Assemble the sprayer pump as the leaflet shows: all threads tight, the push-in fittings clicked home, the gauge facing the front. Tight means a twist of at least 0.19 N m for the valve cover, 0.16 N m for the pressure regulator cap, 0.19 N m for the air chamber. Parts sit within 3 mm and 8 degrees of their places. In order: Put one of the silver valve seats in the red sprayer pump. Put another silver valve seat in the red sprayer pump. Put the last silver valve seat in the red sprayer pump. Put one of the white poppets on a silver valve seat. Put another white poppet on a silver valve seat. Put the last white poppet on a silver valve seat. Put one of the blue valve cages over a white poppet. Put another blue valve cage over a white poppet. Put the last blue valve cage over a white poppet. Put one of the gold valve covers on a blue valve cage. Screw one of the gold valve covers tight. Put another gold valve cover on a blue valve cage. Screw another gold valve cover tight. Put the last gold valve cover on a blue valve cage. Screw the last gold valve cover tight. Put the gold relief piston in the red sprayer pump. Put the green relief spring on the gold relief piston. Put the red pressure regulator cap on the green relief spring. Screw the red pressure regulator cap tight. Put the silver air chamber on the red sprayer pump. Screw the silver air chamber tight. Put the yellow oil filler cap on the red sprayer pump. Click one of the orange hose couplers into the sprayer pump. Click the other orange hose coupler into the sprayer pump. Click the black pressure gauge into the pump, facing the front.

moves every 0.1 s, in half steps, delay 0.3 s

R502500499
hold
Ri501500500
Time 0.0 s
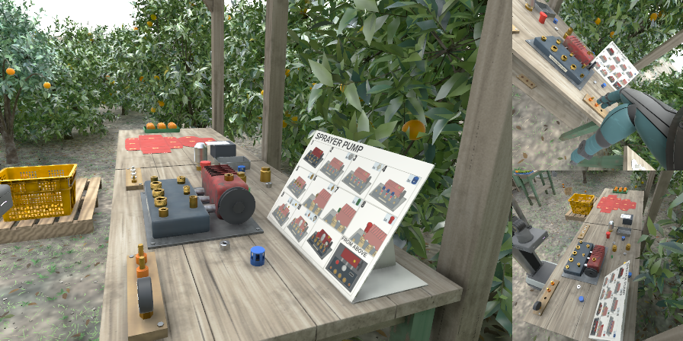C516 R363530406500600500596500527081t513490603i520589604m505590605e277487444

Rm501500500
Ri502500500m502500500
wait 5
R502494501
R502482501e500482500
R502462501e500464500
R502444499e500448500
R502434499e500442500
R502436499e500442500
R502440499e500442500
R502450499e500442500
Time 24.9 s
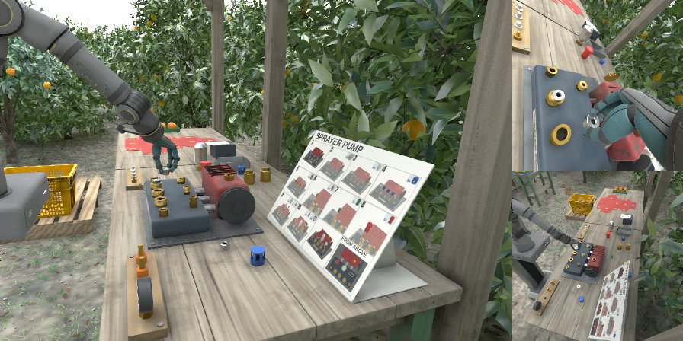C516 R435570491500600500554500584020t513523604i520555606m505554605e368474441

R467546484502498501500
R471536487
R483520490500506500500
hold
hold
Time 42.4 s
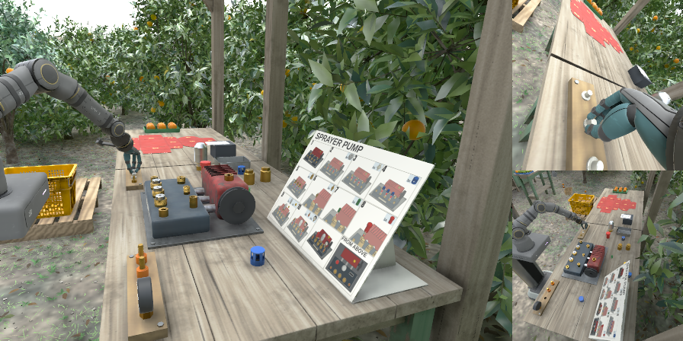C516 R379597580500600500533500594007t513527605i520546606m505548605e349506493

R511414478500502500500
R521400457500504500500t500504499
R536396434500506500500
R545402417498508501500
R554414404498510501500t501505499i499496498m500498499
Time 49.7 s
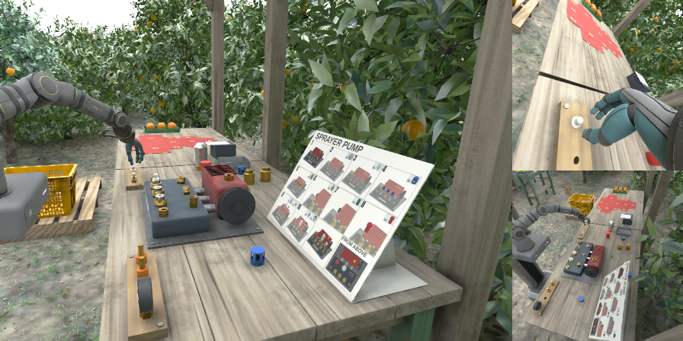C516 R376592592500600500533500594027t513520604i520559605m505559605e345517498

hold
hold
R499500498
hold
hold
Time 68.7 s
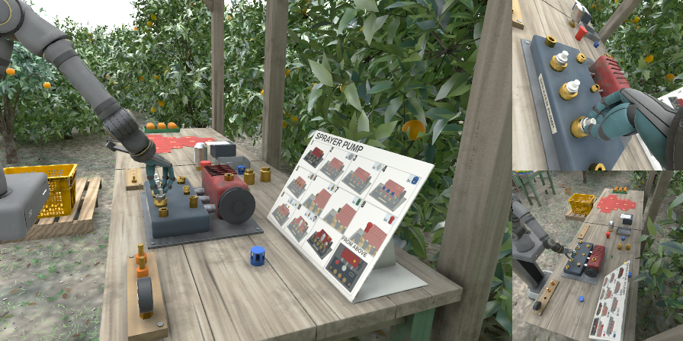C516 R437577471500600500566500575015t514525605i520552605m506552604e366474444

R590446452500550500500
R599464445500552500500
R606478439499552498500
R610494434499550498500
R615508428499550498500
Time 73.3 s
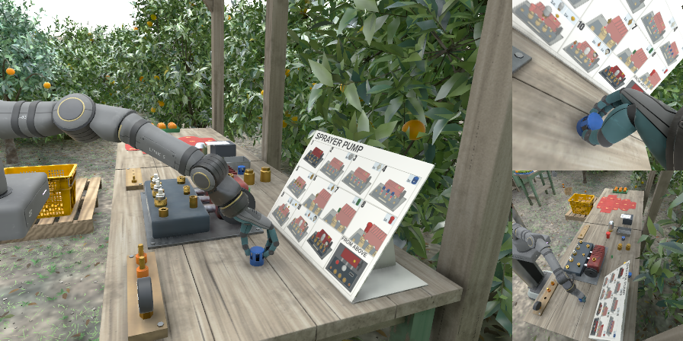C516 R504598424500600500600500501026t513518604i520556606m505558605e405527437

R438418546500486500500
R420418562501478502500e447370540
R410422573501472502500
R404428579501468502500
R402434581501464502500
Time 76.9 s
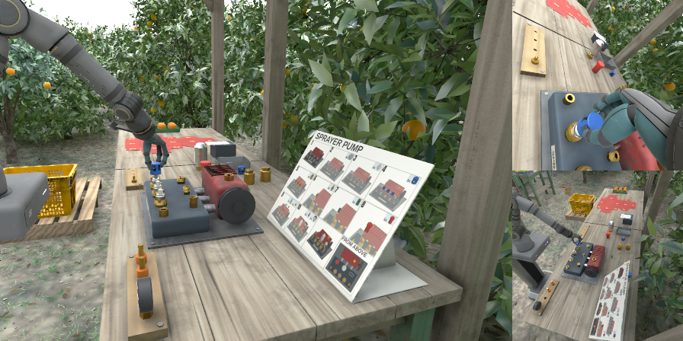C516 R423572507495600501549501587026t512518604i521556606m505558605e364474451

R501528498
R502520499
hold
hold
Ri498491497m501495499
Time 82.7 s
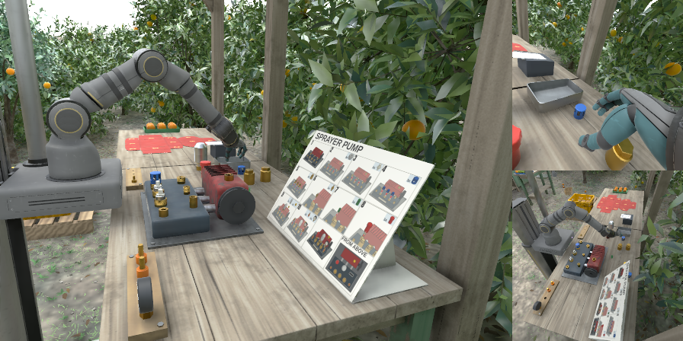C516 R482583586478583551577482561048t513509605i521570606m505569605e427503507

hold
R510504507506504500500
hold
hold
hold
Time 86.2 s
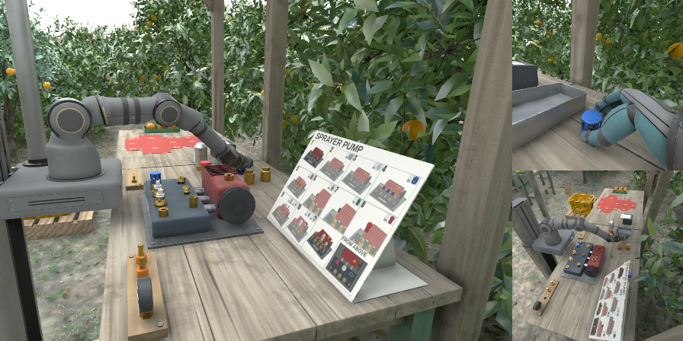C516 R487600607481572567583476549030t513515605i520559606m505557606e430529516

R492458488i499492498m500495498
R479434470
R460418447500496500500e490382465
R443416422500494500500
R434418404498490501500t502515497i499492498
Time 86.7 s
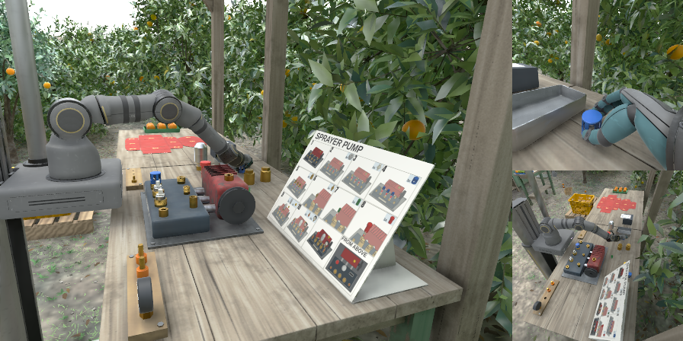C516 R486595605481572567583476549027t513518605i520558606m505557605e430523514

R431426393498490501500i499491498
R429434387498488501500
R428442383500488500500m500495498
R429448381501488502500
R430454376501488502500
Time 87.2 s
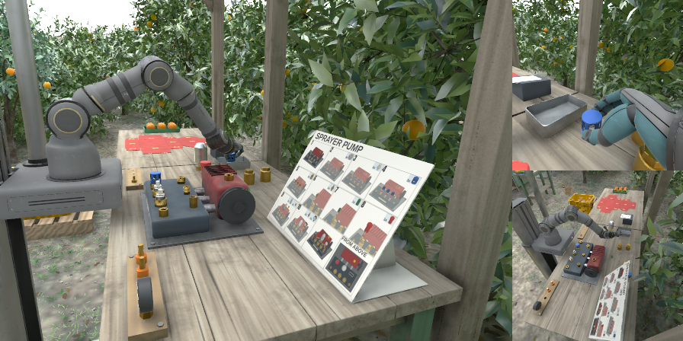C516 R474579588479572566581475554027t513518605i521558606m505557605e425498504

R431460374501488502500
R435468371499488502500
R436474368499488502500
R438478366499490502500
R439482365501492502500
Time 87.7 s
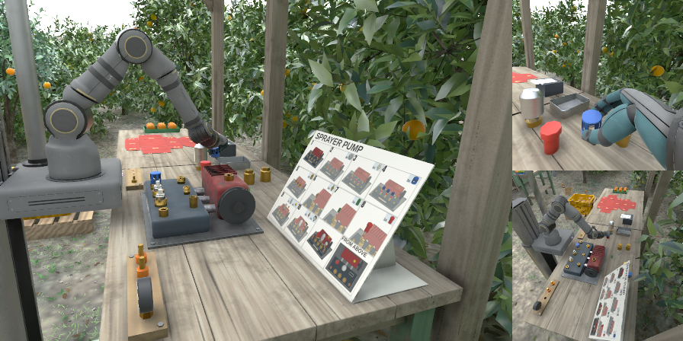C516 R460570563474572564577475559027t513518605i521558606m505557605e415482492

R441488365
R443492364
R443496362
R445498362
R447500361
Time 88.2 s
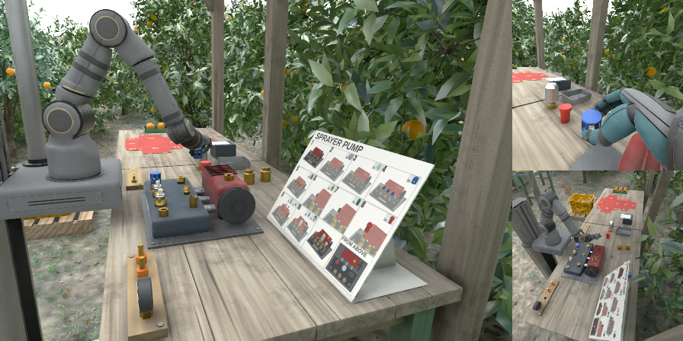C516 R449567537471572563574475562027t513518605i521558606m505557605e405475483

R449502361t503516496i498491498m500495499
R449506361
R449510361
R451514370
R459516385
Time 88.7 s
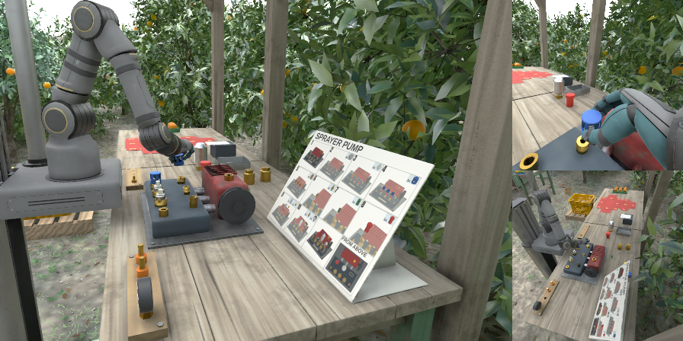C516 R438567509471572563574475562027t513518605i520558606m506557605e400473475

R469516411
R481512445
R491506474
hold
hold
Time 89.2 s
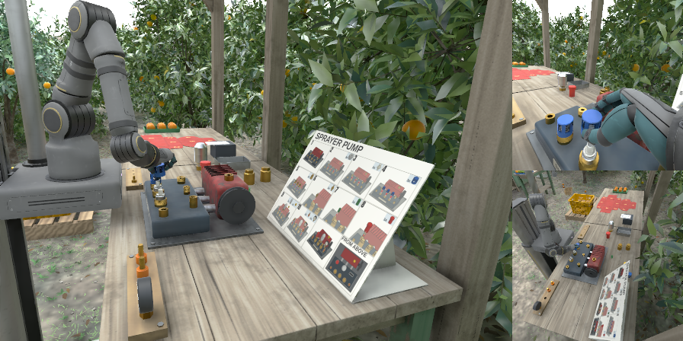C516 R430570489471572563574475563027t514518605i520559606m506557605e402475468

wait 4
R502500501
hold
hold
hold
R504510501493500504500
R505520503488500510500
R505528503
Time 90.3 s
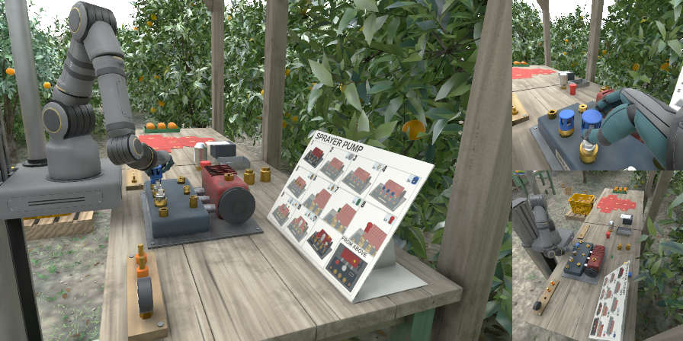C516 R430570488470572562574476563027t514518605i520559606m506557605e403475467

R502530501493500506500
R502530499
R502530499498500501500
R502530499
R502530499
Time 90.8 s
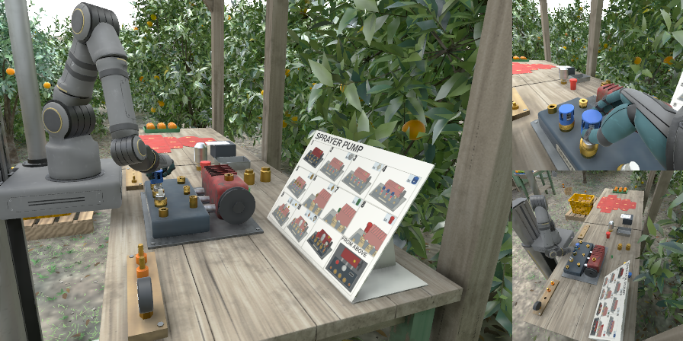C516 R430574488467574559575482564027t514518605i520559606m506557605e405477467

R500522500
hold
hold
hold
hold
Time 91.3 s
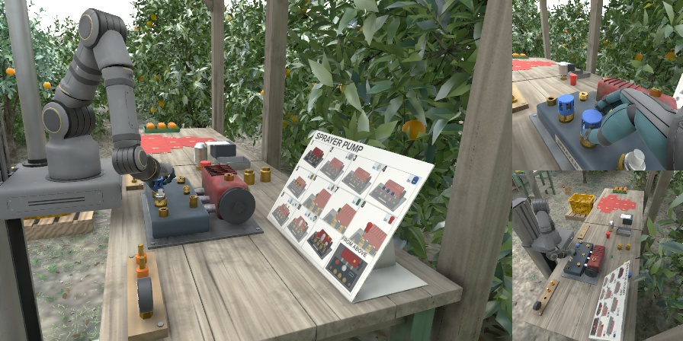C516 R431580488467574558575482564027t514518605i520559606m506557605e410480465

R501500502t500507499i499495499m500497499
R501498502t499500500i500499500m500499500
Rt500499500i500501500m500501500
Rt500499500i500502500m500502500
R502498499t500499500i500503500m500503500
R502494499t500498500i500503500m500503500
R502468499t500493500i500509500m500509500
R502436501m500510500
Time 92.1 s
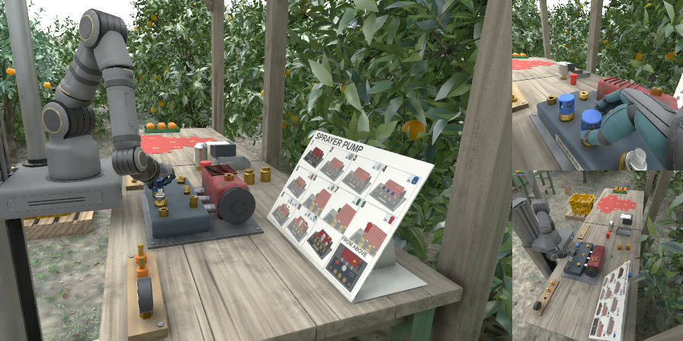C516 R430580488467574558575483564031t514516605i520560606m506559605e409480466

R506400507500502500500t499495500i500506499
R511376511500504500500
R519362522499512498500
R528358534499518496500
R542362544499526496500
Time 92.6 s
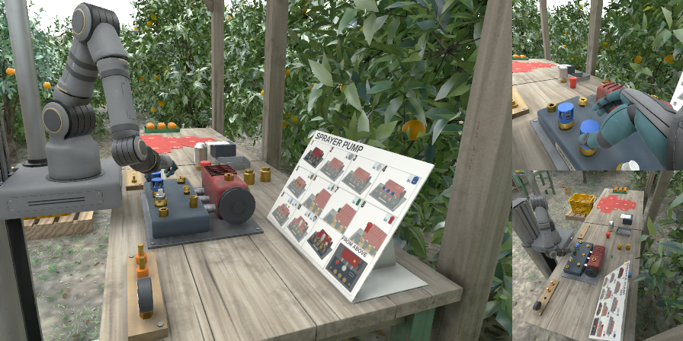C516 R431567488468575558575483564047t513510605i520569605m506570605e397472471

R553370556499528496500
R566382567499532496500
R579394573499532496500
R589408581498534494500
R600422582496536495500
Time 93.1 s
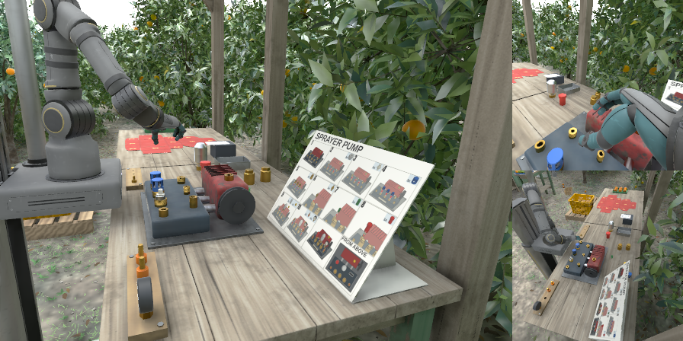C516 R439543496478577560583482553048t513509605i520569605m506570605e371467480

R609438586496536495500
R617452584496536495500
R625468581496538495500
R632480577496538495500
R636494570496538495500
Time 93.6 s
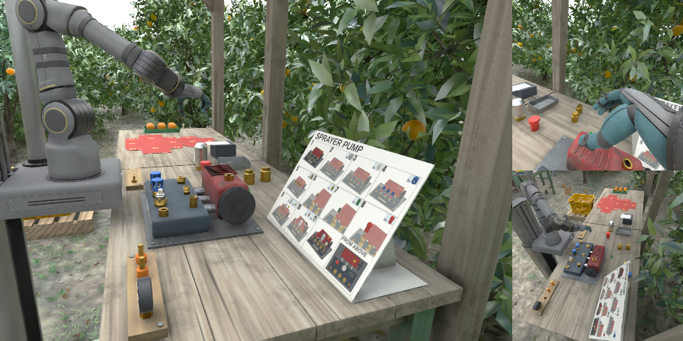C516 R458526512494579561592481534048t513509605i520569605m506570605e366468482

R641506560495538495500
R644520547495538495500
R647530534495538495500
R647542521495538495500
R646550511493536498500
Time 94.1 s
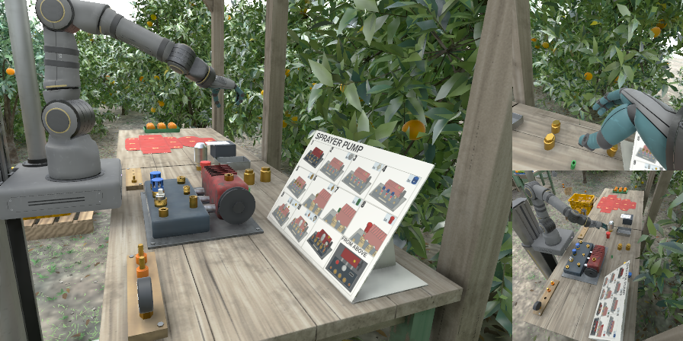C516 R484523526511581558597479510048t513509605i520569605m506570605e383468483

R643560499493534498500
R639570492493534498500
R634580483493532496500
R626588477493532496500
R619598473493528498500
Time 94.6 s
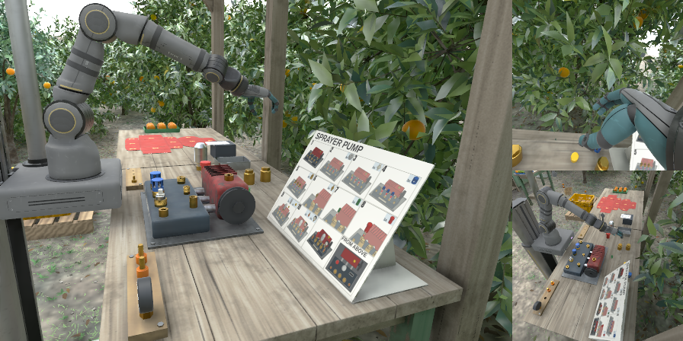C516 R513531529525583551597479487048t513509605i520569605m506570605e406476490

R612606469493522498500
R601616468494514500500
R592626466496508499500
R578638466
R562644468
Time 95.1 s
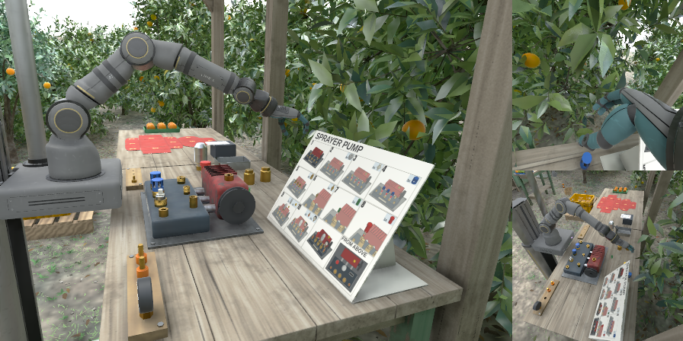C516 R537548524535584542592477470048t513509605i520569605m506570605e424495501

R542638474
R526622482
R513582488
R505546495
hold
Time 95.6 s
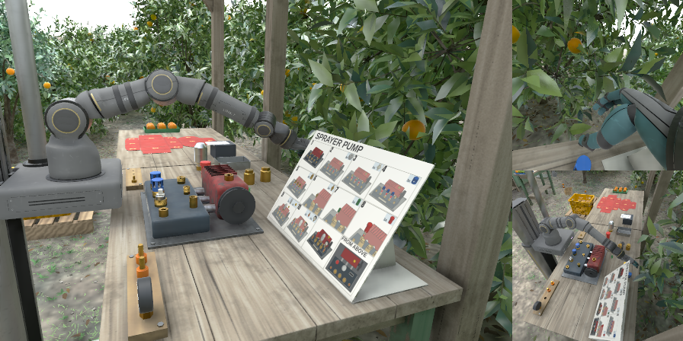C516 R551574519536584540592476468048t513509605i520569605m506570605e436518497

hold
hold
hold
hold
hold
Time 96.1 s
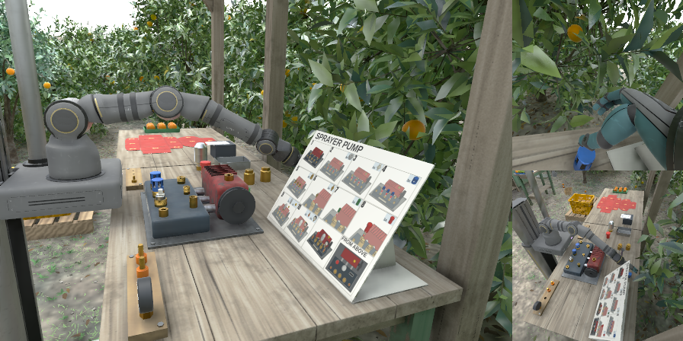C516 R552582518536584540592476468048t513509605i520569605m506570605e438523496

hold
R498498499
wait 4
R505508505503514503500
R508512514505526505500
R501516525507534504500
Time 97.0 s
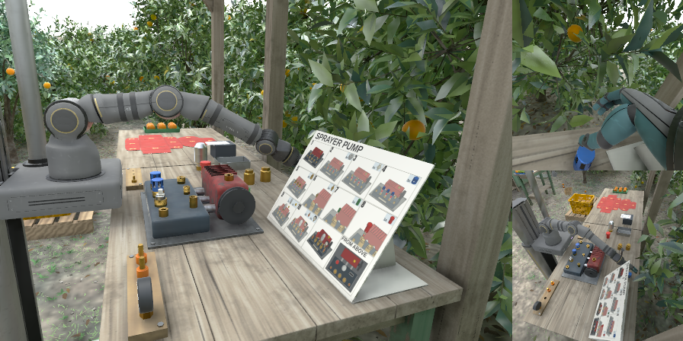C516 R552582518536584540592476468048t513509605i520569605m506570605e438522496

R490516524509538504500
R476518509511538503500
R464520489514536504500
R455522473516528504500
R450524468516518504500
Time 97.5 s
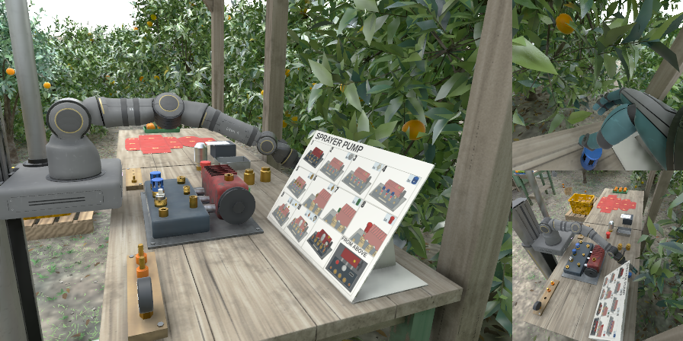C516 R552586520540584537585481451048t513509605i520569605m506570605e434530509

R458522476512510505500
R474514489
hold
hold
hold
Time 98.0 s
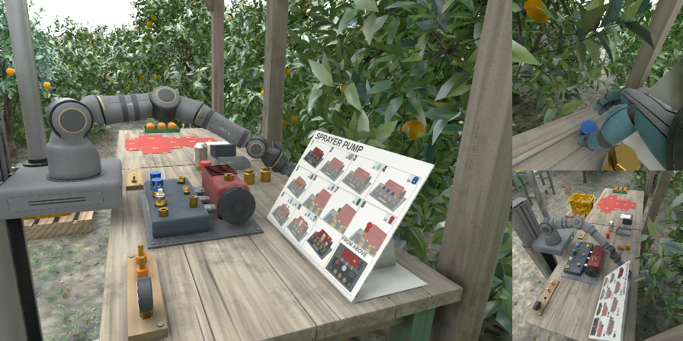C516 R544590516544581538576489437048t513509605i520569605m506570605e431523514

hold
R516504491500498500500
R529512486
R532526487
R524540497
R514542506
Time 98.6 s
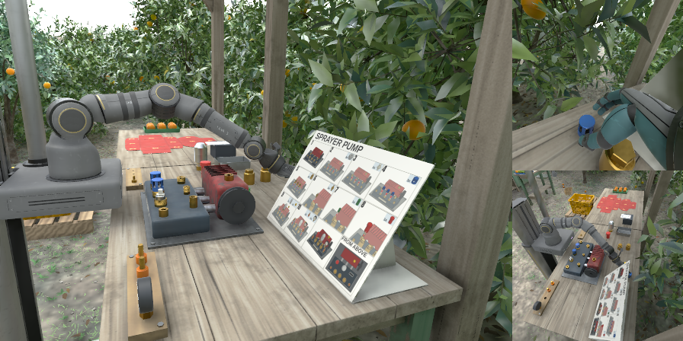C516 R544591516543582539577490437048t513509605i520569605m506570605e432524512

R509538510
R506524507
R504514505
hold
hold
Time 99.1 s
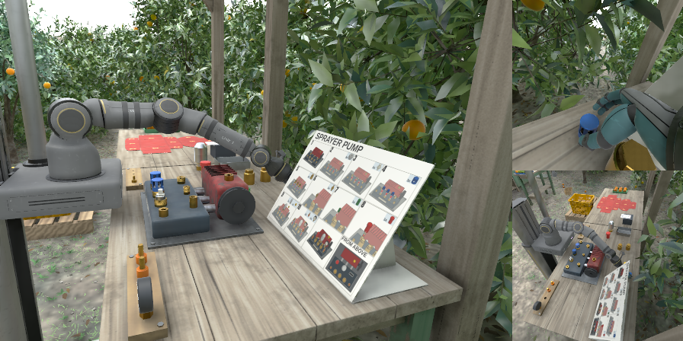C516 R548598516543582539577490437048t513509605i520569605m506570605e434535510

hold
hold
Rt500506500i500495500m499495500
hold
Rt500506500i500495500m500495500
Rt500505500i500495500m500495500
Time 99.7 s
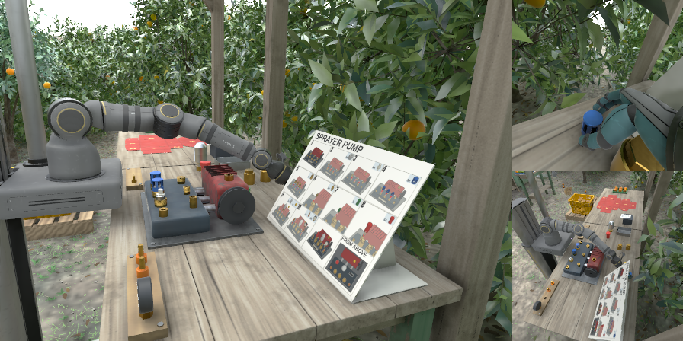C516 R548599516543582539577490437044t513511605i520567605m505568605e434537510

Rt500505499i500495500m500495500
Rt500505499i500495500m500495500
Rt500505500i500496500m500495500
Rt500499500i499500500m500495500
Rt500501500i499499500m500499500
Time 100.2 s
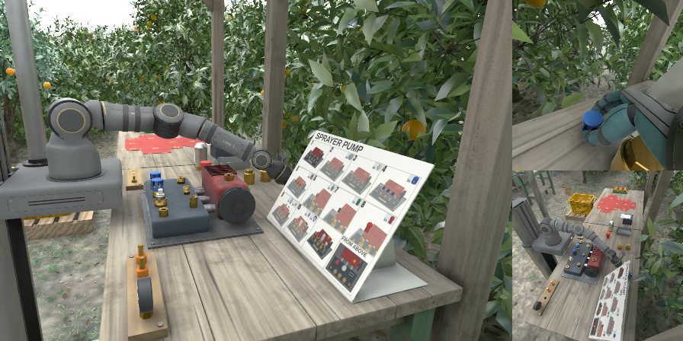C516 R548599516543582539577490437030t513518604i521561605m505561605e434537510

Rt500507499i499497500m500498499
Rt501514497i499494499m500496498
Rt501514497m500495498
R498482501t501514497i499492499m500493498
R497452503i500492498
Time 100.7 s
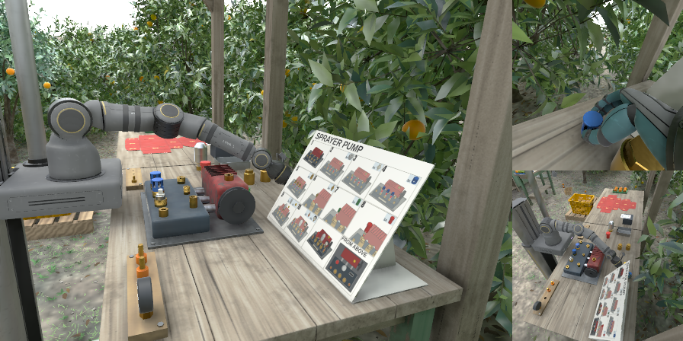C516 R548599516543582539577490437027t513520604i520560605m505559605e434537510

R489416511
R477390521
R465374531500498500500
R454368536500494500500
R443366535500486500500
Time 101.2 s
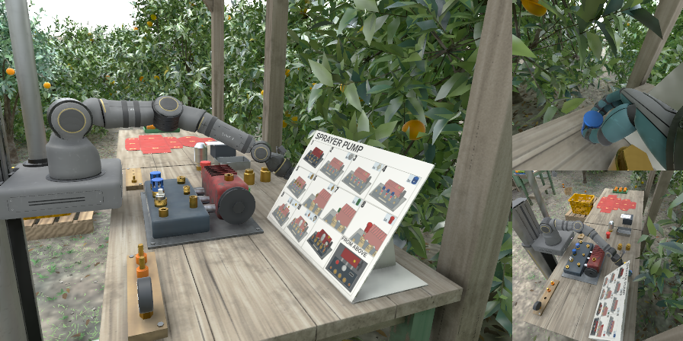C516 R547588518543581539577489437026t513520605i521558605m506559605e432527513

R434370533501476502500
R425376527501466502500
R416380526501458502500
R405386516500452500500
R394394507500450500500
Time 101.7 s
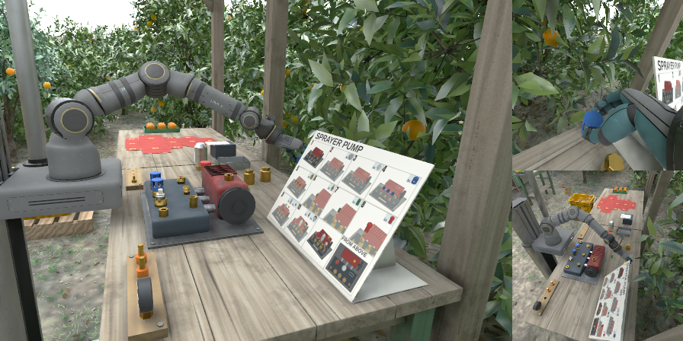C516 R536563524539581543583490445026t513520605i521558605m506559605e422501513

R383408491500448500500e424400370
R375426477500448500500e415420376
R368448460500448500500e412438394
R368470445499448498500e409452421
R370492435499450498500t502514496i499494499
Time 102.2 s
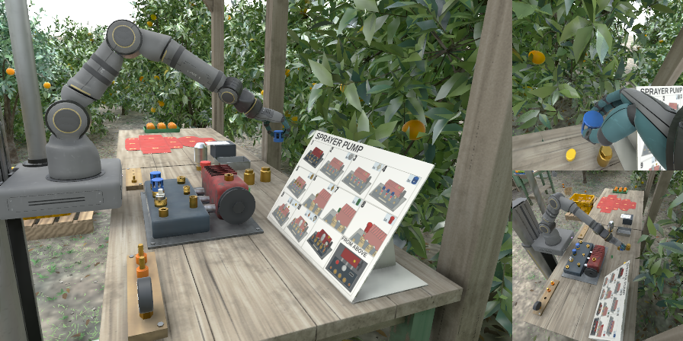C516 R512543525520581555597491478026t513520605i521558605m506559605e408477489

R376510427499452498500
R380522419502454499500
R383530414502458499500
R386538411502460501500
R387542409502462501500
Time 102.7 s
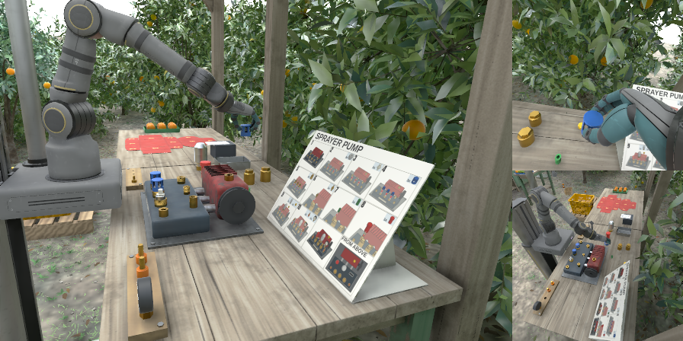C516 R488542513504582557599489508026t513520604i521559605m506559605e392470479

R391548408501464502500
R393552407501466502500
R395556407501468502500
R397560406501470502500
R399562406501474502500
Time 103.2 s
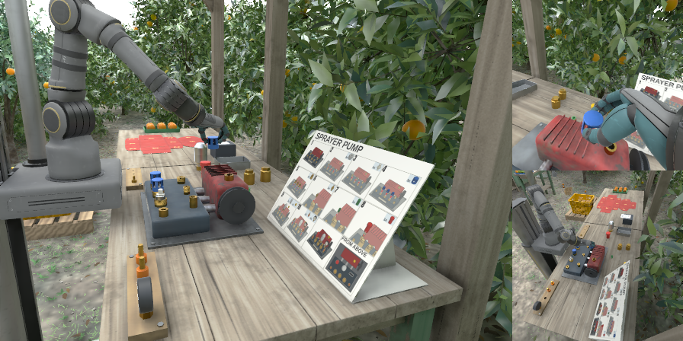C516 R465550496490582557594489533026t513520604i521559605m506559605e387469476

R401566405501476502500
R409564411501482502500
R420562421
R440550440
R463532463501498502500
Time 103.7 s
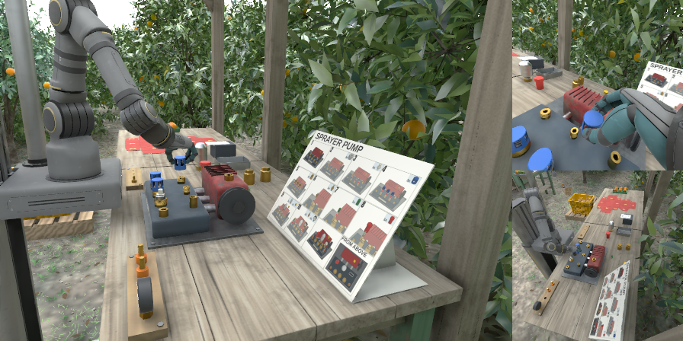C516 R444563478480582554587489549026t513520604i521559605m506559605e391471469

hold
hold
hold
hold
hold
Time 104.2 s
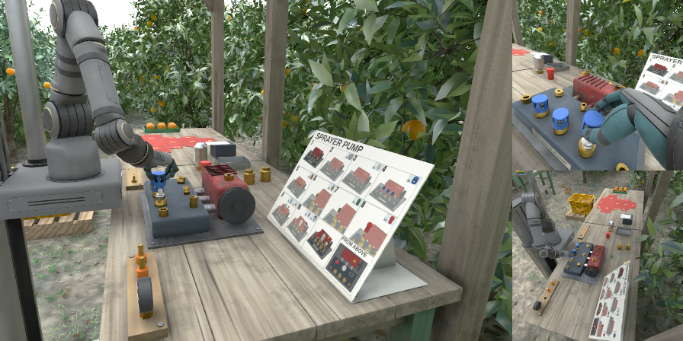C516 R436569470478581554586489551026t513520604i521559605m506559605e394473464

hold
hold
R504500499
hold
hold
R502500501
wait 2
R501504502498500501500
R499510504496500499500
R499514504
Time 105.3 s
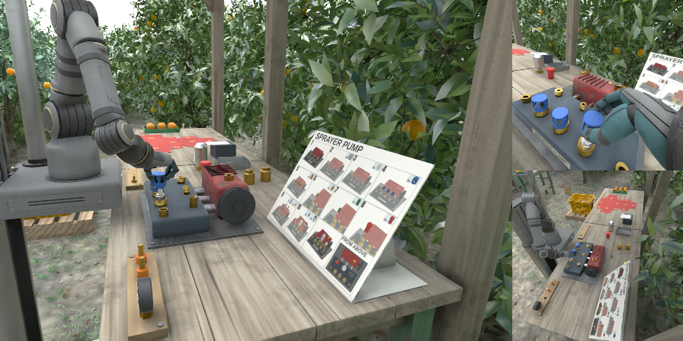C516 R437569470478581554586489551026t513520604i521559605m506559605e394473463

R501518502496500499500
R500522500498500501500
R500526500
R500528500
R502528499
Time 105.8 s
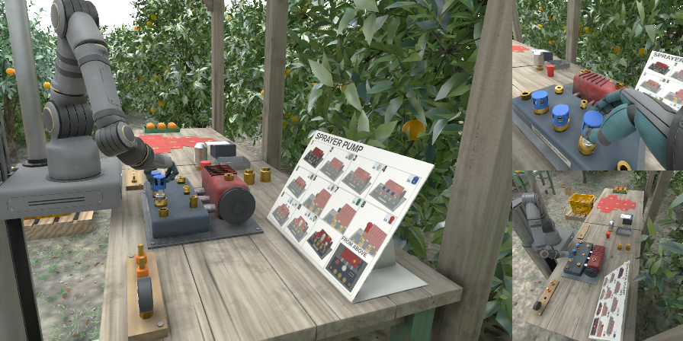C516 R437572471478583552586490551026t513520604i521559605m506559605e395473463

R502530501
R502528501
R500522500
R500512500
hold
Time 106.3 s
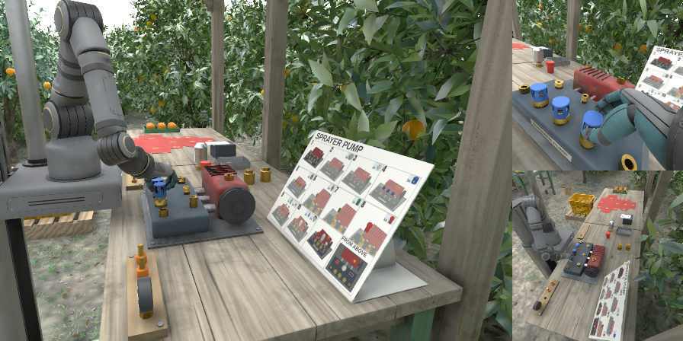C516 R437578471478583552586491551026t513520604i521559605m506559605e399476460

hold
Ri498492498
hold
Rt500510498i499494499m500495499
R500500500t500503500i500498500m500498500
Rt500499500i501501500m500501500
R500498500t500499500i500501500m500501500
Rt500499500i500502500m500502500
Rt500498500i500503500m500503500
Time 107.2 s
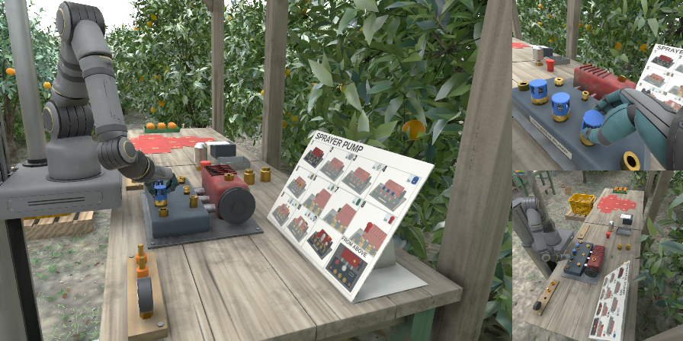C516 R437579471478583552586490551028t514519604i520560606m506559606e400477459

R502494501t500494500i500506500m500506500
R503472503498502499500t499489500i500511500m500511500
R508444508496506499500t499487500i499512500m500512500
R529420521489512497500m499509500
R551408535484518496500
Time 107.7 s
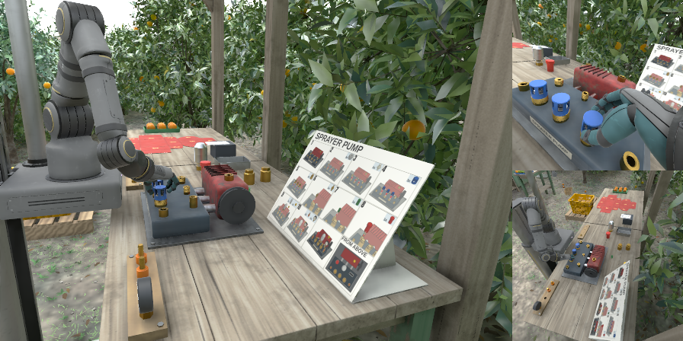C516 R437577471479583552586491550045t513511605i521569606m506568606e399476460

R577416551481522497500
R596430562477526498500
R611450569475526499500
R619466570472528497500
R623480569472528497500
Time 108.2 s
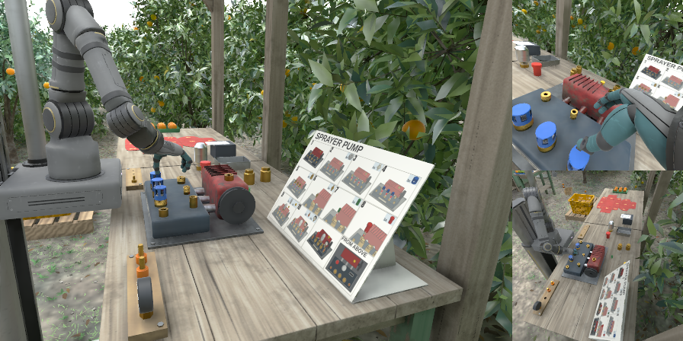C516 R447563477485588544591495541059t513504604i520575606m505575606e386469474

R627490568472528497500
R630500565471526500500
R634508562471524500500
R635516560471524500500
R637524557473522501500
